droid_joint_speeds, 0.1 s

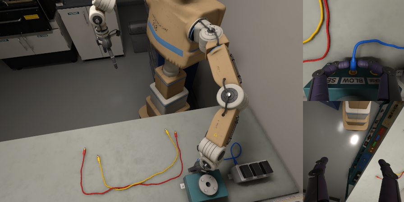R joints 121 -13 -108 60 -85 38 70, 409 -28 331, 0 0 -100, 0 100 0, 126, tips 0 -74 146, 0 74 147. L joints 76 70 -117 52 -54 21 62, 280 654 36, -1 -4 -100, -95 31 0, 17, tips 0 17 130, 0 -16 130. Torso joints 652. Base. Camera 561 694 941, -27 -49 -83, -86 52 -3

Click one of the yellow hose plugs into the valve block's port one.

[0.00, 0.01, 0.01, 0.01, 0.00, -0.01, 0.01, 0.00, 0.000, 0.000, 0.000, 0.000, 0.000, 0.000, 0.29, 0.36, 0.14, 0.76, -0.27, -0.45, 0.08, 0.86, 0.000, 0.000, 0.000, 0.000, 0.000, 0.000, 0.000, 0.000, 0.000, 0.00]
